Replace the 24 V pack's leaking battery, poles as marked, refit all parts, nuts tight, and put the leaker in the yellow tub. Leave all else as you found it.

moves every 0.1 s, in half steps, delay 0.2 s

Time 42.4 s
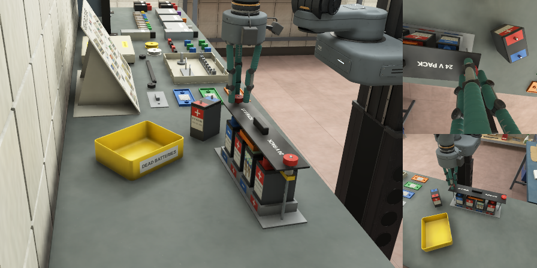C526 R527601509500600500402500520025e556487540

R497500500500392500500
R497500500500392500500
R498500499500392500500
R500500500500392500500
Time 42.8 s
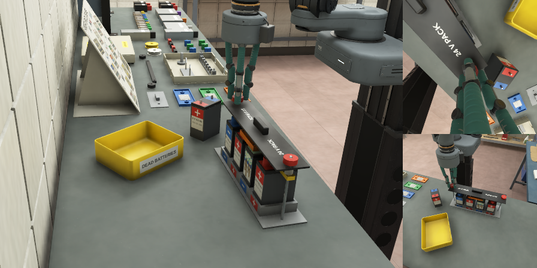C526 R527601509500600500419500442025e555487542

R500500500500392500500
R500500500500394500500
R500500500500396500500
R500500500500416500500
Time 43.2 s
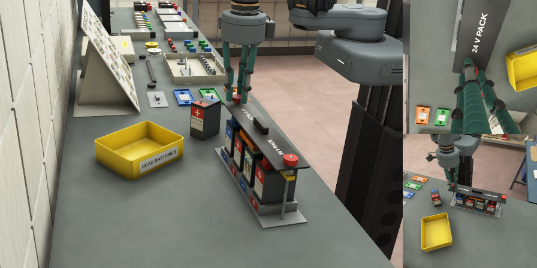C526 R527601509500600500487500401025e555488543

R500500500500440500500
R500498500500468500500
R500494500500490500500
R500494500
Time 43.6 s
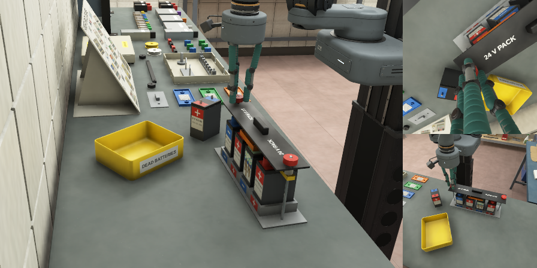C526 R527601509500600500543500410025e554489544

hold
hold
R500484500500502500500
R499470504500508500500
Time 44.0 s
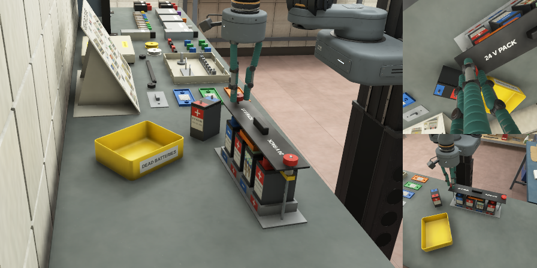C526 R527600509500600500544500410025e555488544

R495472516500516500500
R490488533500524500500
R484506556500528500500
R479518578501528498500
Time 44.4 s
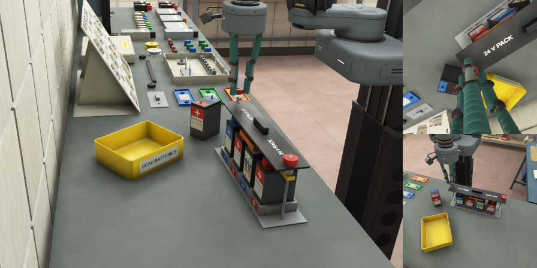C526 R526595511499600500536500407025e556486549

R474524591500526500500
R473528596500528500500
R475534597500528500500
R476540593500528500500
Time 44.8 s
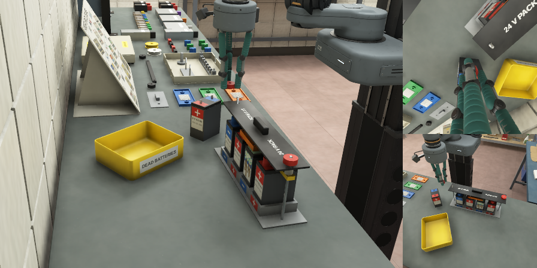C526 R521599528500600500515500401025e553486559

R476554585500528500500
R479566575502528501500
R484580556502528501500
R489590540502528501500
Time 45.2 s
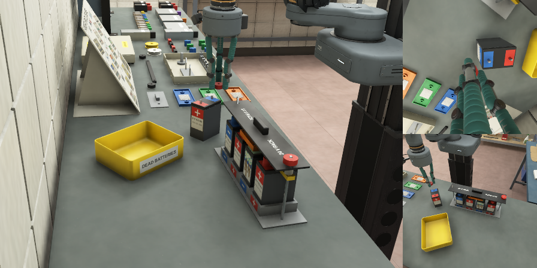C526 R515610548501600499494499400025e544490566

R493586525502528501500
R496574512500524503500
R498554503500516503500
R500534500500508500516
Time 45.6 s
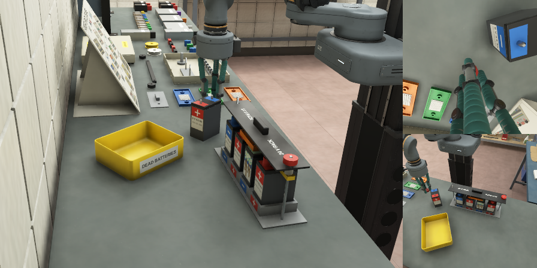C526 R513629556501600500473500404025e530501565

R501516498500502500500
hold
hold
hold
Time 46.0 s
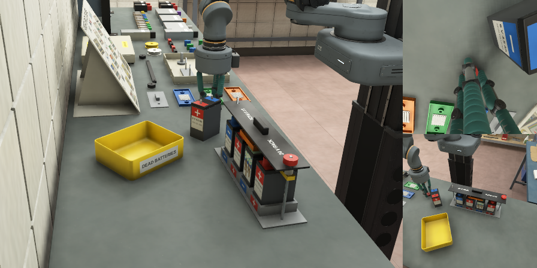C526 R513635556500600500467500406032e527505563

hold
hold
hold
R500476500500510500500
R500448497500520500500
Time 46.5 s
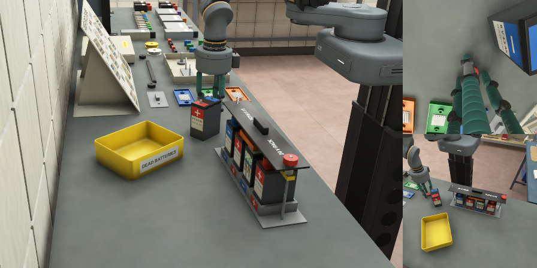C526 R513635556500600500467500405041e527505563

R503424490500528500500
R506410482500534500500
R509406469500536500500
R512408456501538498500
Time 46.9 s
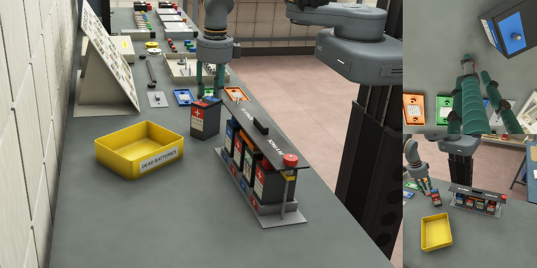C526 R513623555499600500452500412041e538493566

R514418443501538498500
R517428432500538497500
R519440424500536497500
R521448415500536500500
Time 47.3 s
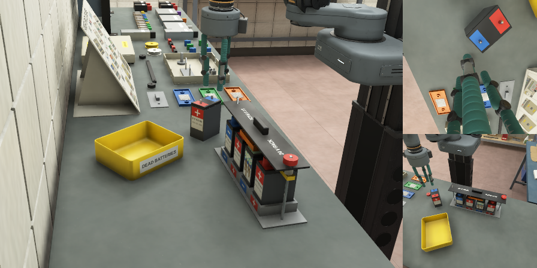C526 R516603544499600500430499429041e552485564

R523460409500536500500
R527468404501538498500
R525476403500536497500
R525482400498536499500
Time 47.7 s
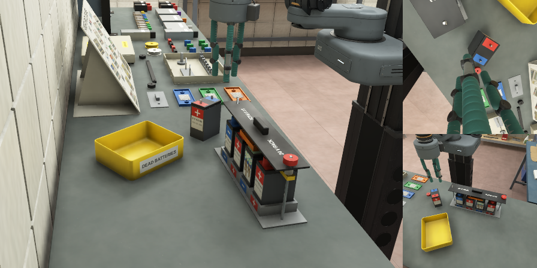C526 R521593526499600500413500451041e558483554

R525488403500536500500
R527492401500536500500
R528496400499538502500
R527498401499538502500
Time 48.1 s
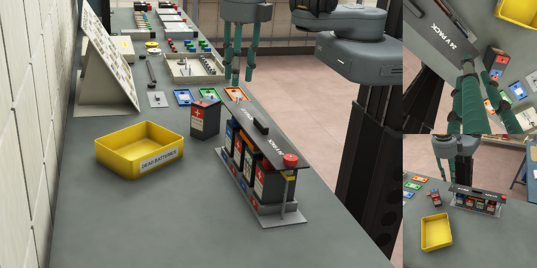C526 R527589505500600501403500477041e560485540

R527500401497536500500
R525500400497536500500
R524500402500536500500
R525500400500536500500
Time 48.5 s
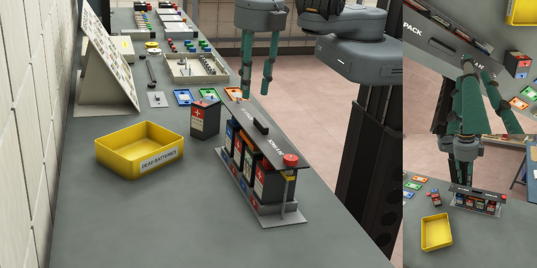C526 R534588483500600501400500505041e562489525

R527500401499538502500
R527500401497536500500
R525498403497536500500
R524500405499536502500
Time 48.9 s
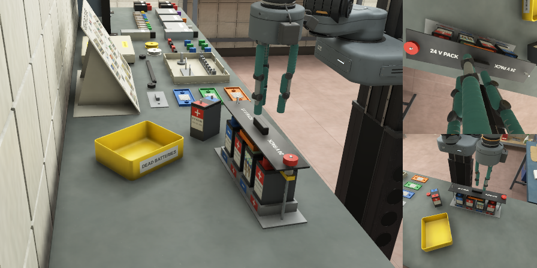C526 R540588461500600501406500534041e565496508

R524502412499536502500
R520506426499536502500
R510516452498530503500
R504524475497524500500
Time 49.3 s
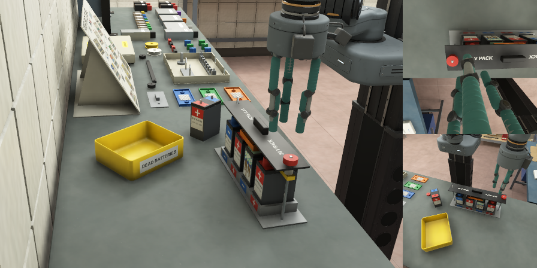C526 R546589441501600501419500558041e568507493

R499516492497514500500
hold
hold
R500512500
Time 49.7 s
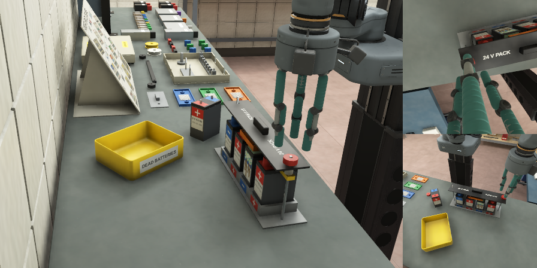C526 R547592436500600501429500570041e568509490

R500526500
R500532500
R500530500
R500524500
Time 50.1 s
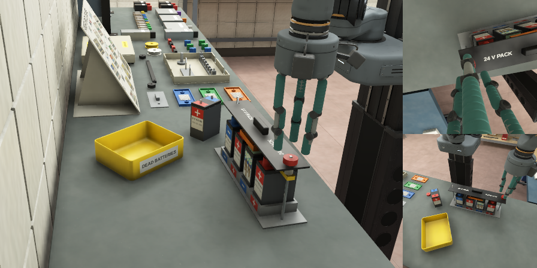C526 R547596436500600500429500570041e568510490

R500520500500504500500
R500512500500522500500
R500504500500542500500
R500500500500568500500
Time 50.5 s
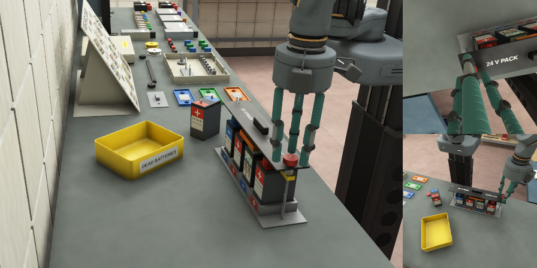C526 R547601436500600500431500573041e567512489

R500500500500588500500
R500500500500596500500
R500500500500598500500
R500498500500598500500
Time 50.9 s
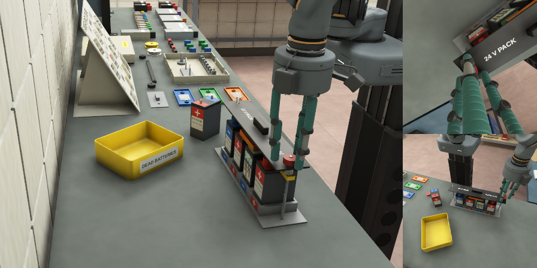C526 R547601436500600500479500598041e568511489

R500498500502598501500
R501500498502598501500
R500500500499598502500
R500500500499598502500
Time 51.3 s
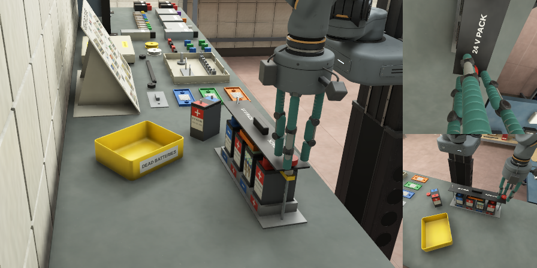C526 R547601436501600500552499586041e569511488

R500500500500596500500
R500500500500596500500
R500500500502598501500e515500491
R500500500502600501500
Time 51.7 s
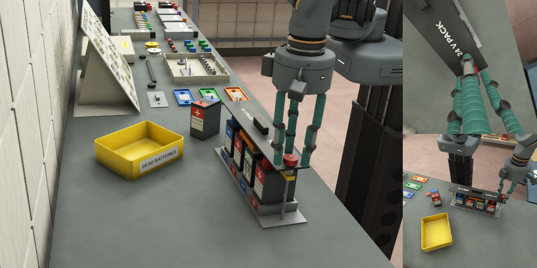C526 R547601436500600500596500529041e571510488

R503500500500594500500
R500500500500576500500
R497500500500554500500
R500500500500530500500
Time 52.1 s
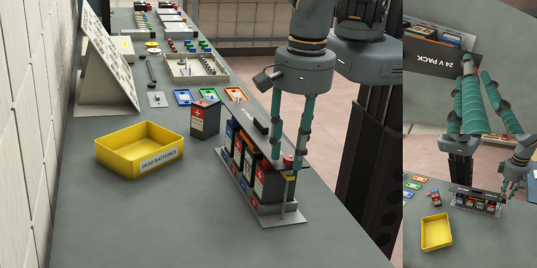C526 R547601436500600500591500458041e573510487

hold
R500500500
R497500500502498501478
hold
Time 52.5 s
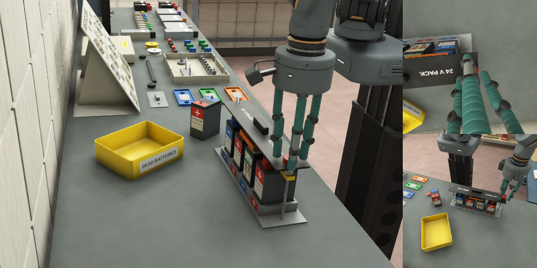C526 R547601436500600500581500441041e573510486

hold
hold
hold
hold
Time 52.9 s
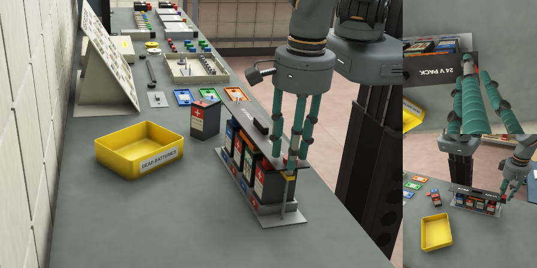C526 R547601436500600500581500442039e573510486

hold
R500500500
hold
R500500500500500500493
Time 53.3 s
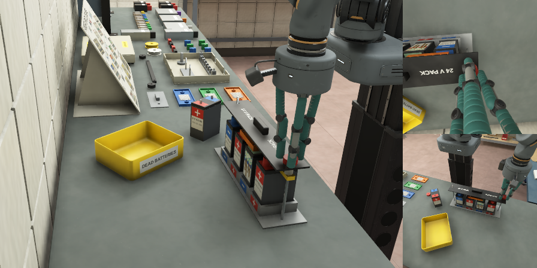C526 R547601436500600500581500442026e573510486

R500500500498500499504
hold
R500500500500500500500
hold
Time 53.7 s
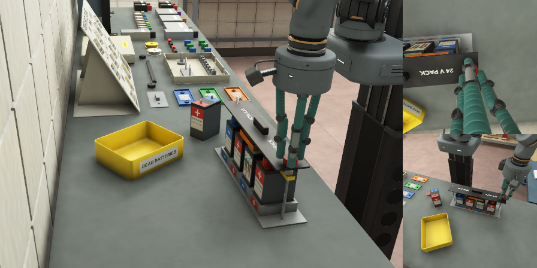C526 R547601436500600500581500442025e573510486

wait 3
R500500500500478500500
R500500500500450500500
R500500500500422500500
R500500500500402500500
